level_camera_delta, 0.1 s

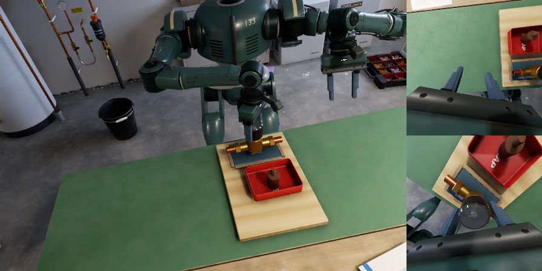R 72 651 719, 0 100 0, -48 0 -88, 69. L 336 551 723, 5 94 -33, -98 11 16, 50. Base. Camera 777, -10 67 74, 99 14 0

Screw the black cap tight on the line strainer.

R500500500500500500476 B500500500
